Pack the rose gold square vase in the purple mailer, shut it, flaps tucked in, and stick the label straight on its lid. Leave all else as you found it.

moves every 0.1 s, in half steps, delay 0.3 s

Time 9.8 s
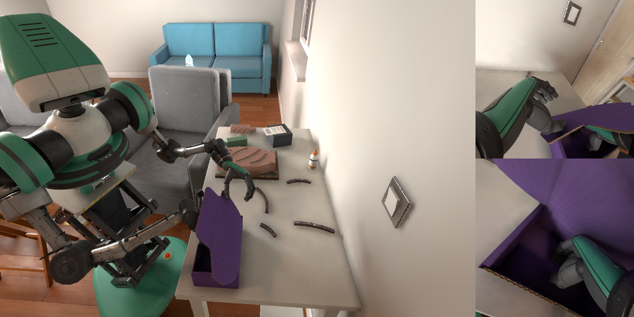C537 R481698380485599502599515494026t515527624i521567626m504568625r488568622l472570609e387662348 L498664409493557418401507513050t513487624i521423625m504422625r487422622l472420609e418677497

R501516497507502521500 L546506516501508496500t501496500i500502500m500501500
R501516497507502519500i501516501 L544504517501510496500t501487498i499507499m500504499
R501514496507502519500 L534504512t502479495i499511498m500506498
R501514496507504521500 L517502505t500502500i500497500m500499500
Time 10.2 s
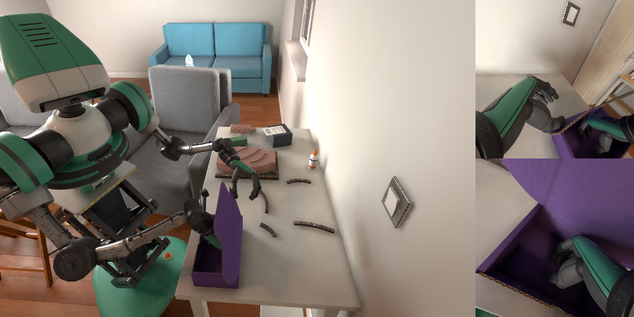C537 R481698380478597506597523494026t515527624i521566626m504568625r488568622l472570609e391660350 L504665411491558419402509518040t515482624i521428625m504427625r487427622l472425609e423675500

R501514496507504521500 L504502501500500500500t499509502
R501514497507502519500 L502500499
R501514497507502519500m500501501
R501514497508504518500
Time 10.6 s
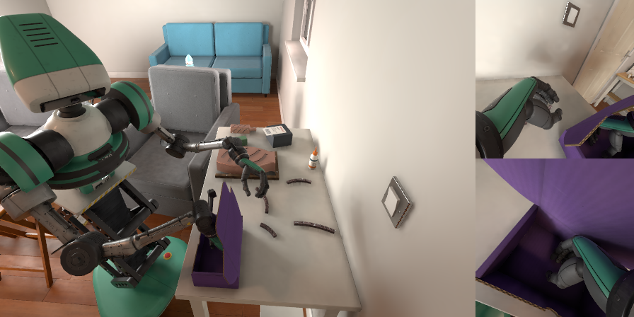C537 R482697380465593512593536494025t515527624i521567625m504567625r488568622l472570609e396657352 L511666414488559420403512523018t516467622i521435624m504432624r487427622l472425609e428672501

R499512498507502514500
R497514499503500509500m500502502
Rm500503502
hold
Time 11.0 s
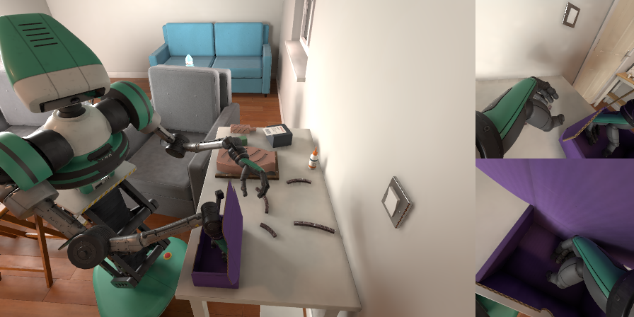C537 R482697380456588517589545494025t515527624i521567625m504566624r488568622l472570609e400654355 L511666414488559420404512524036t515478624i521428625m504428625r487427622l472425609e428672501

hold
Rm499504502
Rm499505502
L504504499
Rr500501500
Rm499506502
Ri501514502 L503502497
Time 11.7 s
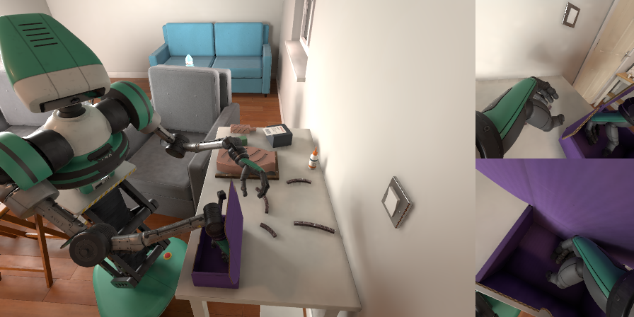C537 R482697380454587518588548495025t515527624i521568625m504565625r488567622l472570609e401653355 L511666414488559420404512524036t515478624i521428625m504428625r487427622l472425609e428672501

Rm499507503
L499502498499500498500
L487504498500502494500
Rm500508502 L473506497500502489500
Ri502513501 L467510497499500492500
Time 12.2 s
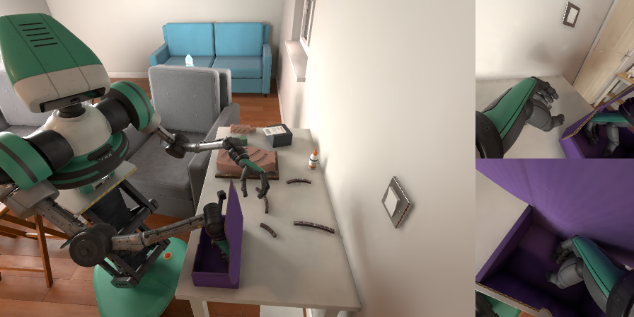C537 R482697380453587519587548495025t515527624i521568626m504566625r488568621l472570609e401653355 L511666414488559420404512524036t515478624i521428625m504428625r487427622l472425609e428672500

L465508495
Rm500508503 L467508490498498501500
R497514499m499509503 L469508485498496501500
Ri501512502 L471508478498494501500t501502500
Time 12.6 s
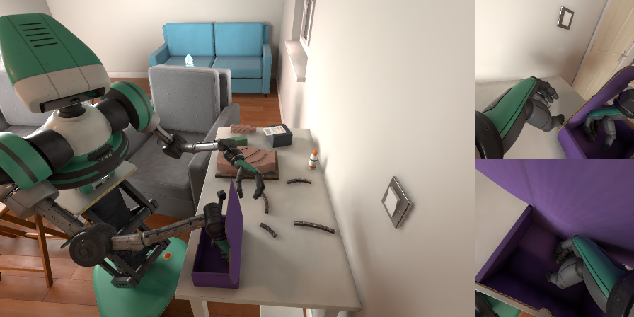C537 R482697380453586519587548495026t515527624i521568626m504566625r488568621l472570609e401653355 L506667414491559420405518524036t515478624i521428625m504428625r487427622l472425609e423674502

L473508471499492503500
L477506465499490503500t502504501
Ri501511502m499510503 L483506464498488501500
L491504461498488501500t503505501
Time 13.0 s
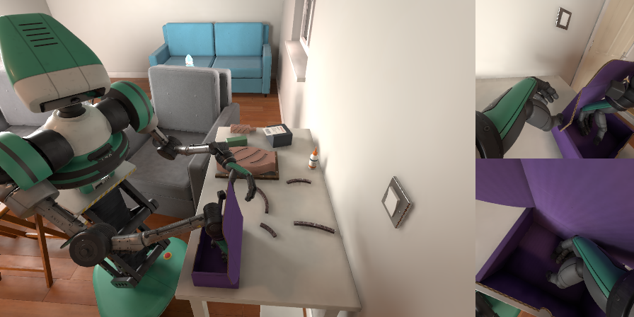C537 R482697380453587518587548495026t515527624i521569625m504566625r488568621l472570609e401653355 L500668412494558419404519521033t514476624i521428625m504428625r487427622l472425609e416676502

L496502459498490501500
L503500459498490501500
Ri501510501 L508500461498492501500t502497500i500502500m500503500r500503500l500504500e504504469
Rm499510503 L507502466t501490500i500507500m500509500r500509500l500509500e514500485
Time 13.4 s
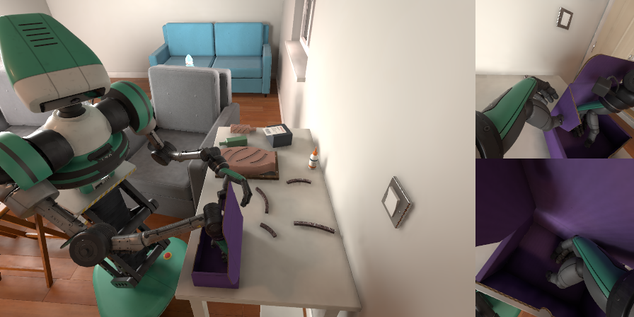C537 R482696380453587519587548495026t515527624i521568626m504566625r488568621l472570609e401653355 L496669405500557418403518513036t514478624i521428625m504428625r487427622l472425609e411680495

L505502471t501499500i500511500m500512500r500512500l500512500e517498494
Rm500511503 L504502475t500502500i500511500m500505500r500505500l500505500e516498497
Ri501509501 L504502482t501498499i500498500m500499499r500503500l500503500e515496499
Rm500511504 L505502490t502480496i500500499m500499499e510498499
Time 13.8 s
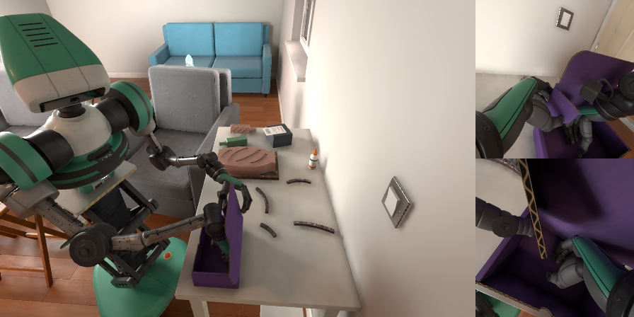C537 R482696380453586519587548495026t515527624i521568626m504566625r488568621l472570609e401653355 L496669397504556417402518508032t515477625i521430625m504431625r487431622l472429609e411681489

L509502497t504468491i499507497m500505498e506498498
Rm499512504 L510502499t504467488i499515495m500508497r501505498e506498498
Ri501508502 L509500501t502480491i499515494m500508497e504498501
L508500504t500489496i500516495m501509498l501504500e505500502
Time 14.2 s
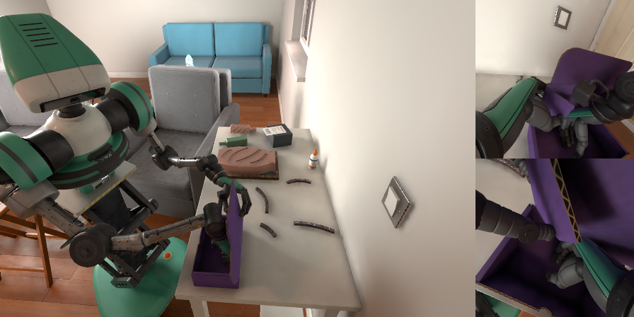C537 R482697380453587518587548495026t515527624i521568625m504566625r488568621l472570609e401653355 L497669394504556417402518508024t515474624i521435625m504435625r487437622l472436609e414680488

Rm499513503 L508500504t499494498i500513496m501507498r500501500e505500502
Ri501507501m499513503 L508500504t500490496i500514495m500507497e503498501
Lt500486494m500506497r500501500l500501500e500498500
Lt500483492i499513494r500502499
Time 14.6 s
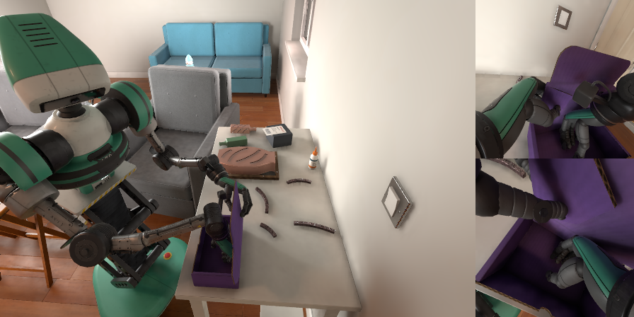C537 R482696380453586518587548495026t515527624i521569626m504566625r488568621l472570609e401653355 L498669394504556417402518508003t516458620i521440624m504440624r488440621l472437609e415680488

Rm499513503 Lt500480492i498516494m500508498l500502500
Ri500506501 Lm500509497
Rm499514503 Lt500480491i499517493l500502500
Lt501478490i500519492m501511495l500503500
L505502502501498504500
Ri500505500 L509502501501498510500
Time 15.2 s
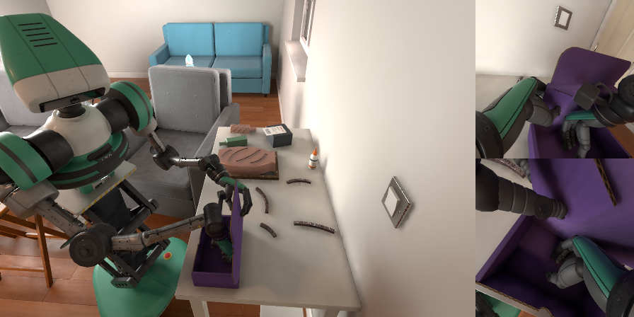C537 R482696380453586519587548495026t515527624i521569626m504566625r488568621l472570609e401653355 L498668394504556417402518508003t516459622i520441624m504442625r488442620l473442609e415680488

L513500502503500516500
L517500500502500518500t500477489r500501500l501502499
Ri500504501m499515504 L520500502503500520500
L518502502503500520500
Rm500515504 L515502501502498518500t500484493i500513495m500507497l500501500
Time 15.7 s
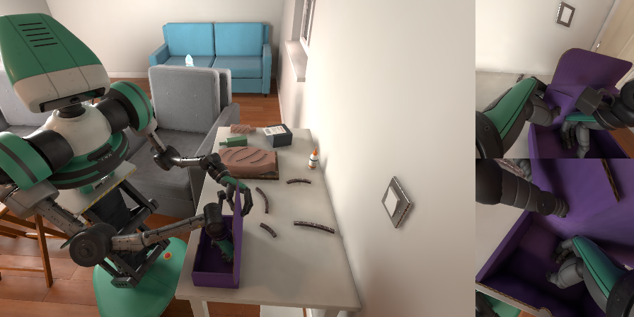C537 R482696380453586519587548495026t515527624i521569625m504566625r488568621l472570609e401653355 L499668394501557418401512508003t516460622i520442624m504443625r488442620l472444609e417679487

Ri501503501 L509502501502498512500t500495498i500504499m500502499l500501500
Rm500516504 L500502500t500501500i500499500m500499500r500499500l500499500
L497502499t500501500i500498500m500499500r500498500l500499500
Ri500503501 L495502498t500501500i500498500m500498500r500497500l500498500
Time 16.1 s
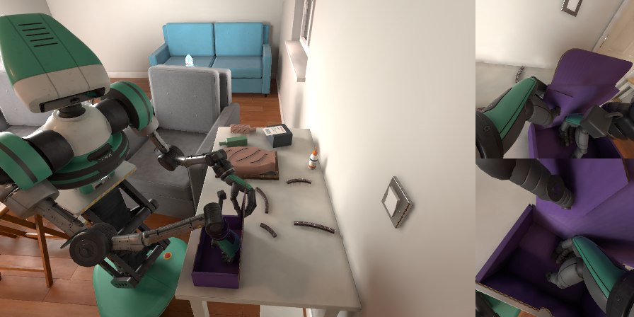C537 R482696380453586518587548495026t515527624i521569625m504566625r488568621l472570609e401653355 L502668394493557418400499508003t516460622i520442625m504443625r488442620l473444609e423678484

L494502496t500501500i500497500m500497500r500497500l500498500
Ri500502501 L496502495t500506500i500493500m500493500r500493500l499492500
L495502498t500515501i500487500m500488500r500489501l500483499
Rm499517504 L497502503498502501500t500522501i500484501m500485501r500488501l500480500
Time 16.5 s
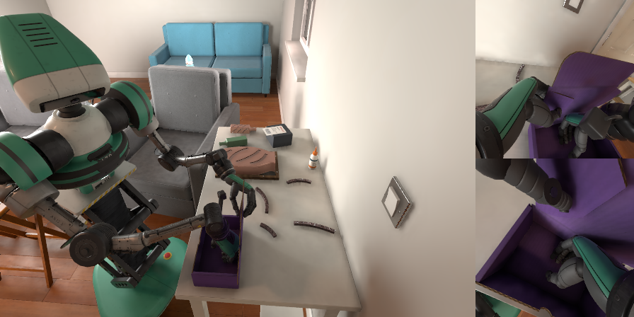C537 R482696380453586518587548495026t515527624i521568626m504566625r488568621l472570609e401653355 L501668394492558419400497507008t516463623i520441625m504441625r488440620l472442609e422678484

Ri500502500 L502500518498506501500t500521500i500490500m500489500r500489501l500487500
L507500533500510500500t500516499i500495500l500494500
L510502541500510500500t500509500
L511502545t500501500
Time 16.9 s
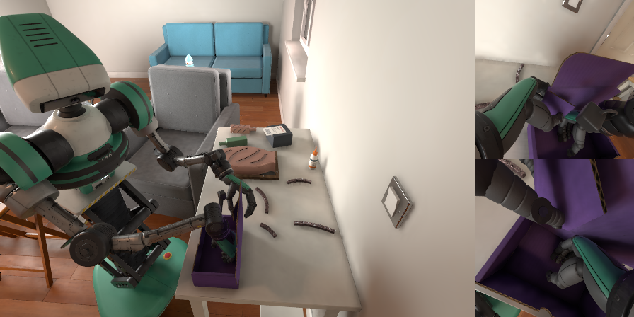C537 R482696380453586518587548495026t515527624i521568626m504567625r488568621l472570609e401653355 L500668394492557418400497508035t515478624i520428625m504429625r488429621l472426609e421678484

L513502549501502502500t500493501
Ri500501500m500518504 L509502545t500491500
L507500527500502500500t500493500
Lt500496500
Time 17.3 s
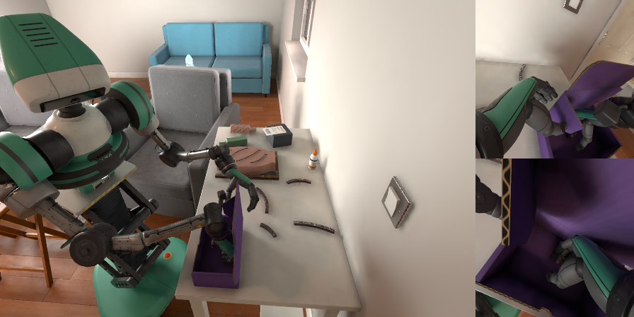C537 R482696380453586518587548495026t515527624i521568626m504566625r488568621l472570609e401653355 L500668401487557419401497513056t515493623i521423625m504423625r488423622l472420609e422677491

Rm499518505
Rm499519505
L502502499
R496510499i499500500 L503500509
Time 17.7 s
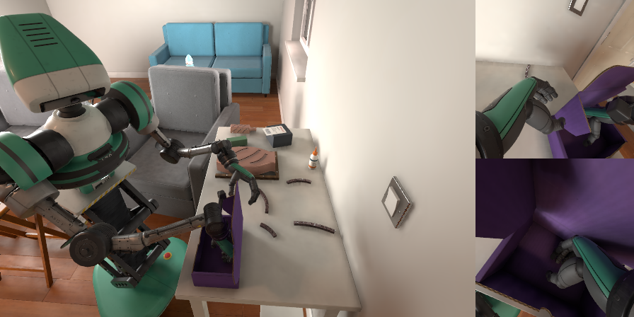C537 R482697380453587518587548495026t515527624i521568625m504566625r488568621l472570609e401653355 L502668408486557419401497515047t515485624i521423625m504423625r488423622l472420609e422676495

R496492499 L507490544
R493470498503502501500i500499500e499492484 L509480580504498501500t500504500i500496500m500496500r500496500l500496500
R490448497502502493500e488490460 L506470595511496500500t500508500i500492500m500492500r500491500l501495500
R483432493503502484500m500500499e475488441 L499464596518494498500
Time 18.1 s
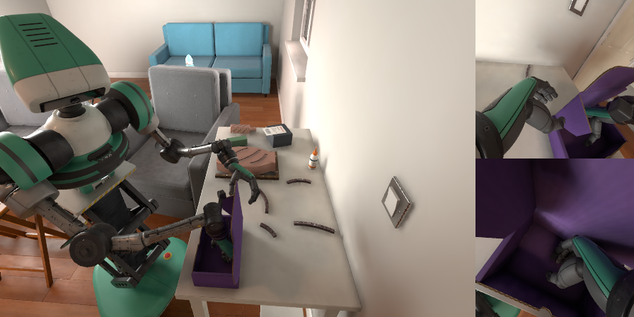C537 R482696380453587518587548495026t515527624i521569625m504567625r488568621l472570609e401653355 L502668409486557419401497515046t515484624i521423625m504423625r488423622l472420609e422676496

R476424491505502477500m501487497e463492437 L495460591527492497500l500498500
R473424484507502472500t500495500i500504500m501489496r500504500l500505500e455498444 L495456589531492498500l500498500
R475436464509502471500i500505500 L497458588533490497500l499497500
R477448440514502472500i500504500r500504500 L496458586535490496500
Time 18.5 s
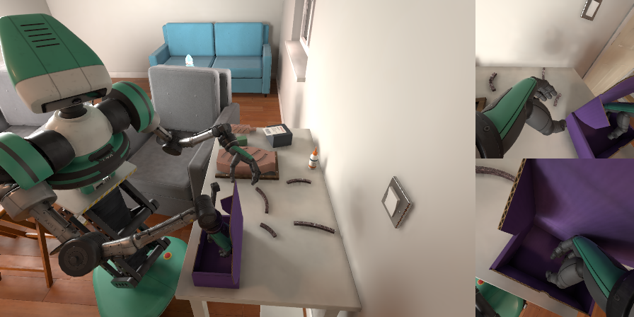C537 R480685379460590520591542494033t515527624i521568625m503582629r488568621l472570609e399651348 L503661430490565425401496510060t515490624i521416625m504416625r488415622l473415609e421673507

R483468419517502477500 L495458584537490498500
R486484403520500478500 L495456584535490498500
R486490399520500478500 L498456585535490496500
R486490399520500478500 L498458585535490496500
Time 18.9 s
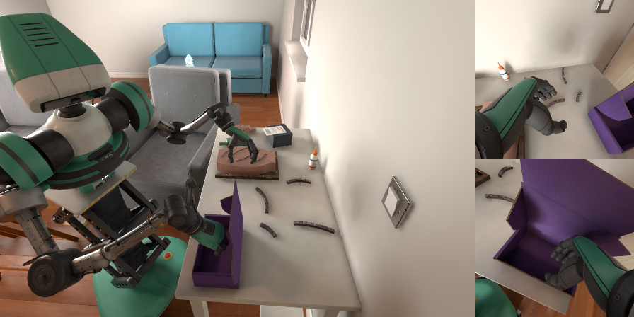C537 R475672370481594527597522495036t515522624i521572626m504573625r488573622l472574609e387652336 L502653449496581442400497503061t515491624i521415625m504415625r488414622l472412609e424665518

R486490399521500480500 L496458586535488498500
R487492409517502481500 L495460584535488498500
R494496445511502488500 L495460584535490498500
R498500482 L496460586535490496500e502452535
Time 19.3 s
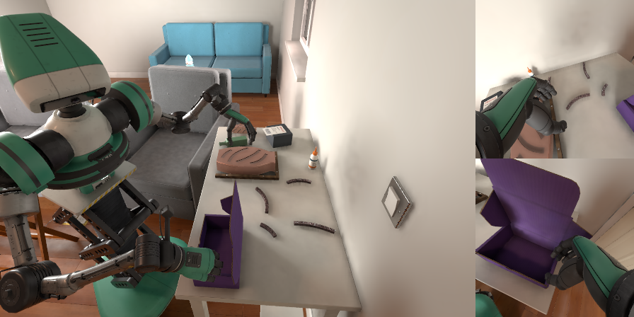C537 R473669349495591541600506497036t515522624i521572626m504573625r488573622l472575609e373654328 L501644468502593464400500494061t515492624i521415625m504415625r488414622l472412609e428656527

L499460587535490496500e494444542
L498460585535490498500e493446536
L497460582535490498500
L495462582535488496500
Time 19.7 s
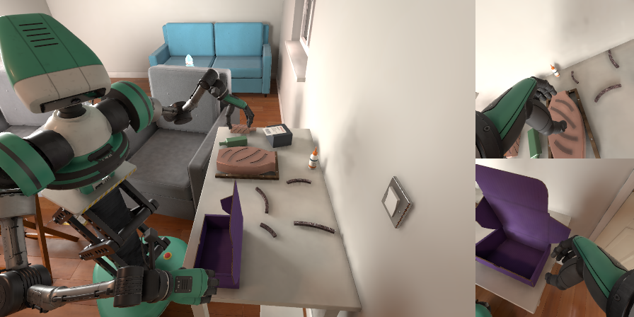C537 R472668339502588547600499497036t515522624i521572626m504573625r488573622l472575609e368655326 L501637485505599486401504488061t515492624i521415625m504415625r488414622l472412609e429646534

L497462584535488496500
L497466575531490498500
L499478545518494498500
L499492515508498499500
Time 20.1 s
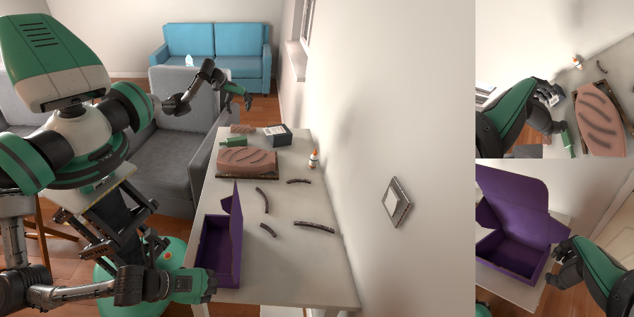C537 R472668339502588547600499496036t515522624i521572626m504573625r488573622l472575609e368655326 L500627506508599515402511481061t515492624i521415625m504415625r488414622l472412609e428638539

hold
hold
hold
hold
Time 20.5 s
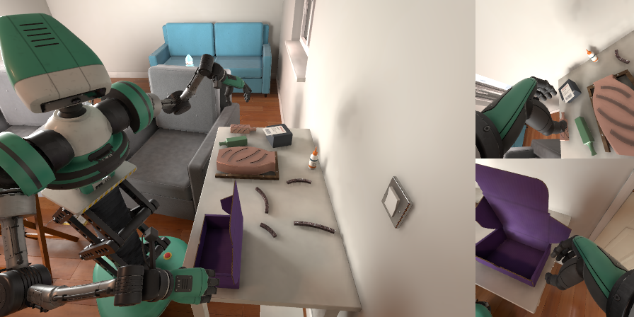C537 R472668340502588547600500496036t515522624i521572626m504573625r488573622l472575609e368655326 L500623515508596526403514479061t515492624i521415625m504415625r488414622l472412609e427636541

L498500501
L498498501
hold
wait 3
R495500498 B500500502
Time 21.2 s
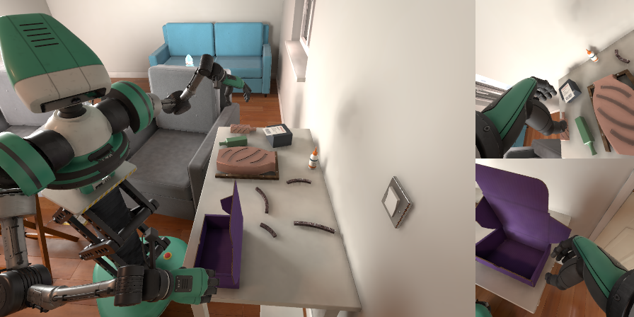C537 R472668340502588547600500496036t515522624i521572626m504573625r488573622l472575609e368655326 L500623514508596527403514479061t515492624i521415625m504415625r488414622l472412609e427636541

R492500494500502500500 B501499505
R487500494 B502499507
R486500490500504500500 L500500500 B502498509
R483500489500504500500 B502498511
R479498488500506500500 B503498513
R474498486500506500500 B504498514
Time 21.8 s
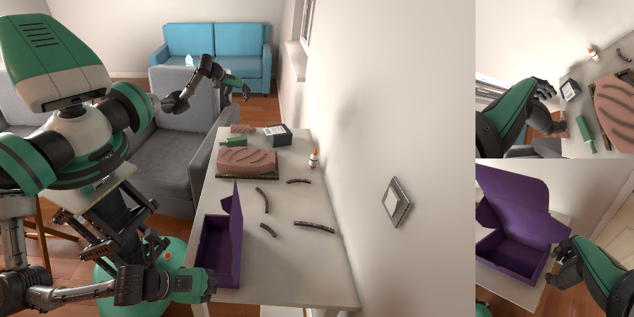C537 R472669340502588547600500497036t515522624i521572626m504573625r488573622l472575609e368655325 L499623516508596527404514478061t515492624i521415625m504415625r488414622l472412609e426636541

R473500484501506502500 B504497516
R470502481501506502500 B504497518
R467500480500508500500 B504497520
R466500480500508500500 B505496521
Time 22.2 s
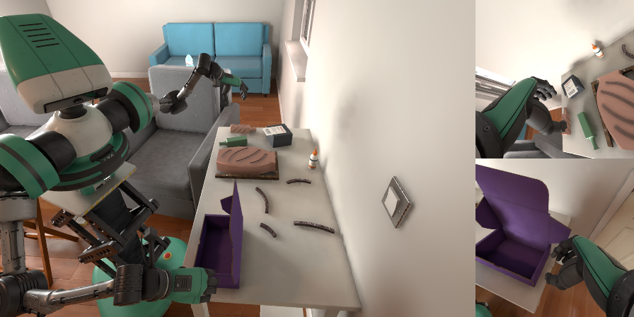C537 R472668340502588547600499496036t515522624i521572626m504573625r488573622l472575609e368655323 L496623520507596527404514474061t515492624i521415625m504415625r488414622l472412609e423636542

R465500478500508500500 B505496522
R464500476500508500500 B505496523
R462500477500510500500 B505496523
R461498478500510500500 B505496524
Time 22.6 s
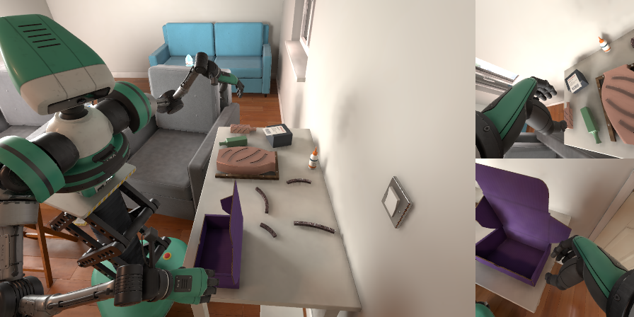C537 R472668340502588547600500497036t515522624i521572626m504573625r488573622l472575609e367655319 L492623526505596527406514468061t515492624i521415625m504415625r488414622l472412609e417636543

R460500476501510502500 B505496524
R460500476501508502500 B506496525
R461500478500508500500 B506496524
R462500477500508500500 B505496524
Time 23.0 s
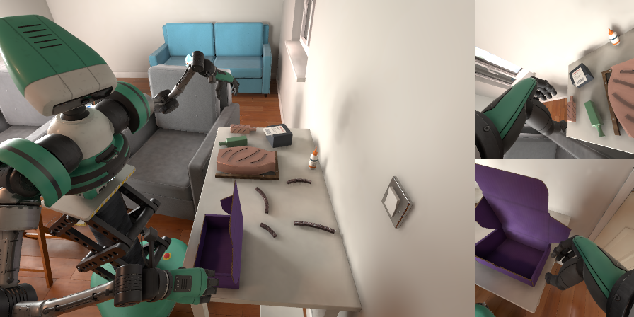C537 R472668340502588547600499496036t515522624i521572626m504573625r488573622l472575609e366654315 L486623532503596528409514462061t515492624i521415625m504415625r488414622l472412609e411636544

R462500477500510500500 B505496523
R463498479500508500500 B505496522
R466500480501508502500 B505497521
R469500479501508502500 B505497520
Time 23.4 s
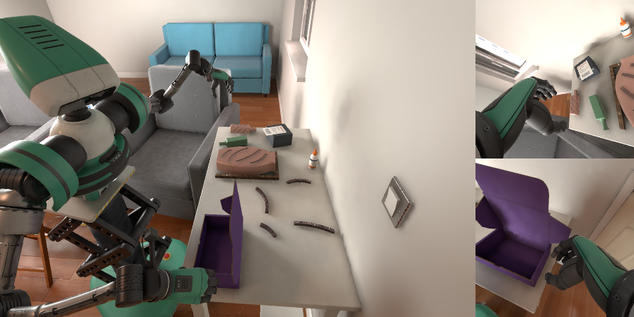C537 R472669340502588547600499497036t515522624i521572626m504573625r488573622l472575609e366652310 L481623538501596528412514455061t515492624i521415625m504415625r488414622l472412609e404636545

R471500483500508500500 B504497519
R473500484500506500500 B504497518
R473500484500504500500 B503497516
R476500487500504500500 B503497514
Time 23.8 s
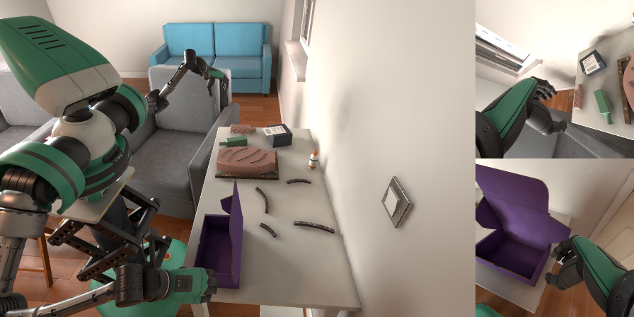C537 R472668340502588547600500496036t515522624i521572626m504573625r488573622l472575609e366651308 L475623543499596528415514450061t515492624i521415625m504415625r488414622l472412609e398636546

R481500488501504502500 B503498512
R486498490499504503500 B503499510
R489500493498504501500 B502499508
R490500495 B501499506
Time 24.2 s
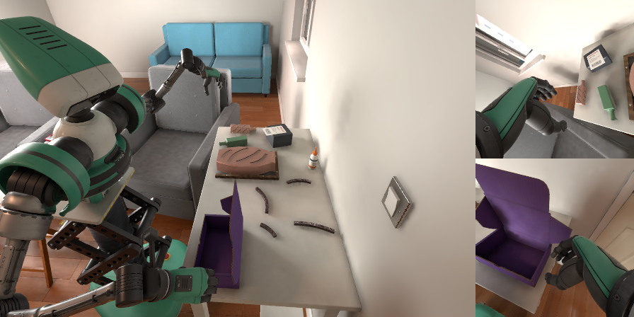C537 R472669340502588547600499497036t515522624i521572626m504573625r488573622l472575609e367652309 L471623546498596528417514446061t515492624i521415625m504415625r488414622l472412609e394636545

hold
hold
hold
R500500500
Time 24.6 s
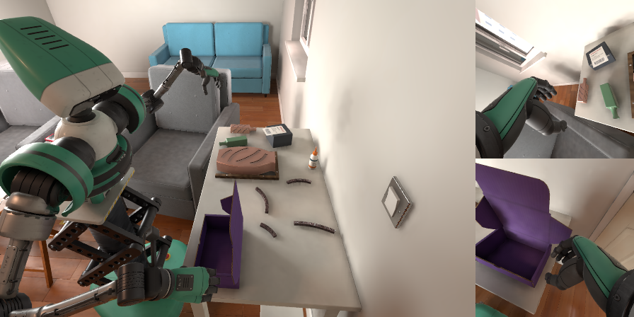C537 R473668340502588547600500497036t515522624i521572626m504573625r488573622l472575609e367653309 L469623549497596528418514444061t515492624i521415625m504415625r488414622l472412609e392636545

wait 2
R524492473515498499500 L519526519497486497500t500502500i500498500m500497500r500498500l500499500
R549486445528494501500 L538552537492472494500
R563482432534492501500 L549566544490468495500
R566484435534492501500 L551564544490468495500
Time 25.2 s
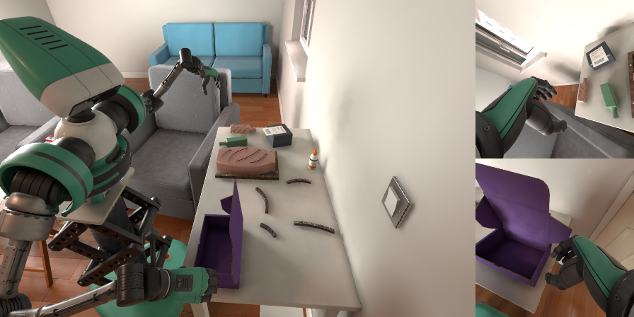C537 R473668340501588548600500498036t515522624i521572626m504573625r488573622l472575609e367653309 L469624549498596527419514443062t515492624i521415625m504415625r488414622l472412609e391636545

R575486447532494500500 L547564545492466494500
R586490462530494500500 L545562546491466493500
R595496482526492502500 L547564545491466493500e520468508
R597500504520492502500 L549564544491466493500
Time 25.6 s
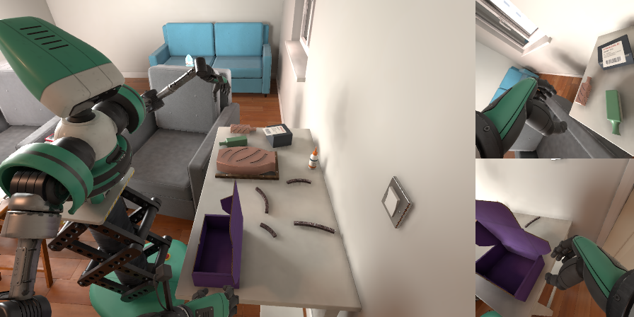C537 R486664327497573568600501504036t515522624i521572626m504573625r488573622l472575609e381652307 L479637558495598519435511425065t515493624i521413625m504412625r488412622l472411609e393635546

R582502529513494500500 L549564544491466493500
R561504547508496499500 L545562546491466493500
R532502557 L542560549491466493500
R511502556502500499500 L545562546491466493500
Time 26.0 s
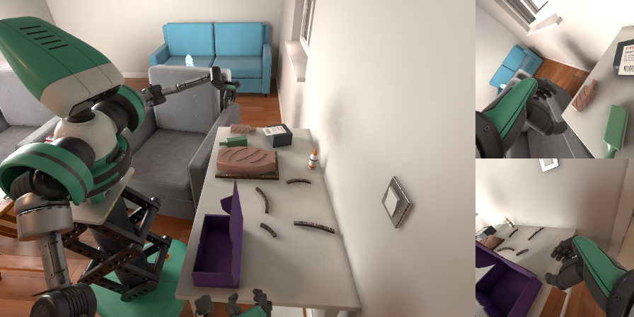C537 R505663325492560580599501510036t515522624i521572626m504573625r488573622l472575609e405649311 L489651567495599511456508410065t515493624i521413625m504412625r488412622l472411609e397629547

R502500535 L549564542491468493500
R500500513 L547558537492470494500
L529536522496480495500
L511512507
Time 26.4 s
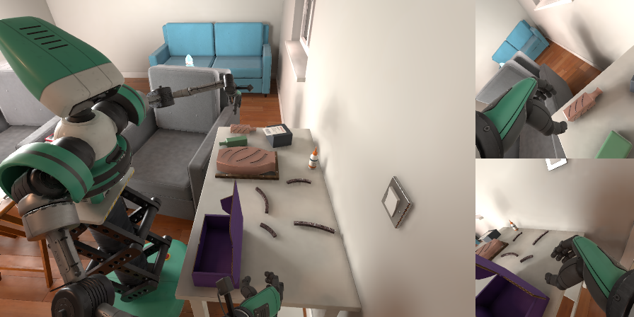C537 R511663335490558581599500512036t515522624i521572626m504573625r488573622l472575609e413650316 L497663576498600504477503403066t515493624i521413625m504412625r488412622l472411609e408630544

hold
hold
hold
hold
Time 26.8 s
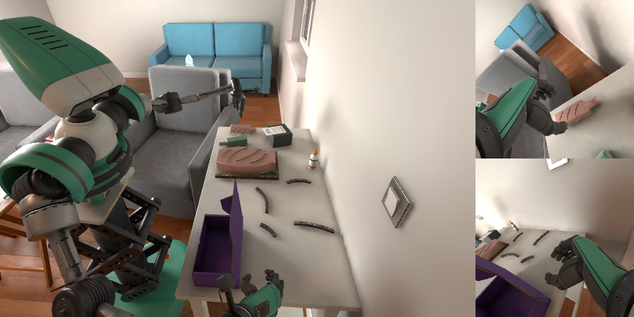C537 R512663337491557581599500512036t515522624i521572626m504573625r488573622l472575609e413651317 L503671581500600500492500400066t515493624i521413625m504412625r488412622l472411609e418635538

L501536502t500498500i500501500r500504500l500504500
L501572502t500490500i500505500m500502500
L501586502t500497500i500503500r500502500l500500499
L499576504t500494500i500503500r500501500l500499500
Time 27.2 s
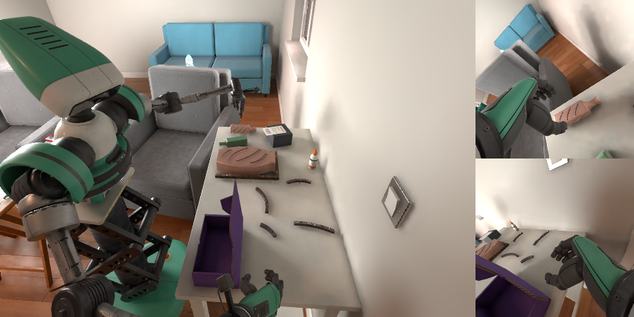C537 R511663337491557581599500512036t515522624i521572626m504573625r488573622l472575609e413651317 L504672581501600501492501400066t515493624i521413625m504412625r488412622l472411609e418635538

L498568501t500502500i501500500m500503500
L500558500500500500500l500501500
L500546500
L500530500
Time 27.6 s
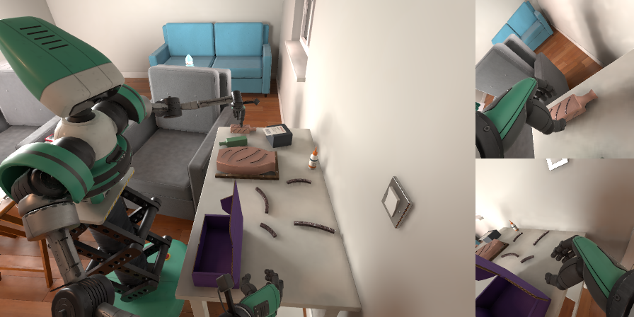C537 R511663337491557581599500512036t515522624i521572626m504573625r488573622l472575609e413651317 L504687581500600500492500400057t515488624i521417625m504414625r488415622l472413609e418640536

L500516500
hold
hold
Lt500497500i500503500m500503500r500503500l500504500
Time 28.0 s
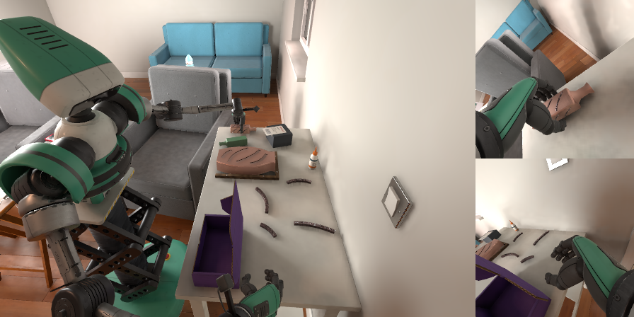C537 R511663337491557581599500512036t515522624i521572626m504573625r488573622l472575609e413651317 L504698581500600500492500400057t515489624i521417625m504417625r488416622l472414609e419643534

Lt500491500i500509500m500508500r500508500l500509500
Lt500488500i500512500m500512500r500512500l500513500
Lt500489500i500511500m500512500r500512500l500511500
Lt500495500i499501500m500499500r500504500l500502500
Lt501484497i499505499m501499499r500502500
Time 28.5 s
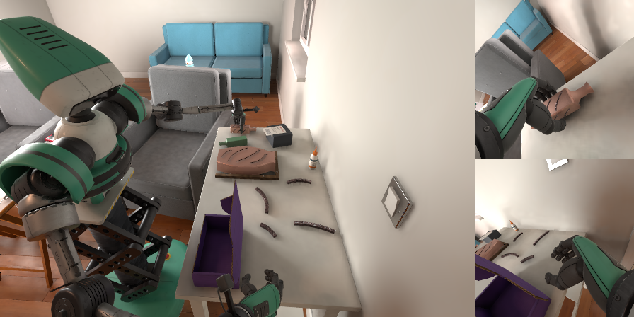C537 R511663337491557581599500512036t515522624i521572626m504573625r488573622l472575609e413651317 L504698581500600500492500400051t515486624i521420625m504420625r488419622l473418609e419644533

Lt502471492i499511497m501503498r500499500
Lt503470490i500515496m500506498r500503499
Lt502469490i500521495m500511498r500506498l500501500
Ll500505500
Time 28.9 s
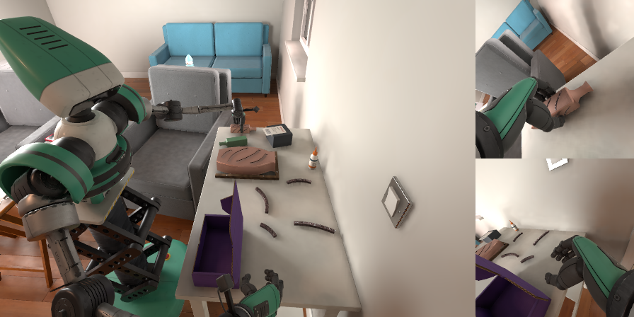C537 R511663337491557581599500512036t515522624i521572626m504573625r488573622l472575609e413651317 L504698581500600500492500400039t515480624i521426625m504425625r488427622l473426609e419644534

hold
Lt501469489
Lt501468489
L499496498
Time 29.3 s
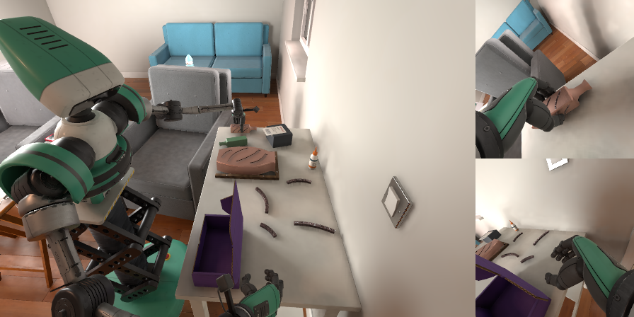C537 R511663337491557581599500512036t515522624i521572626m504573625r488573622l472575609e413651317 L504698581500600500492500400036t516477624i521426625m504426625r487427621l473426609e419644534

L499482498
L500462500
L498432501
L499410496
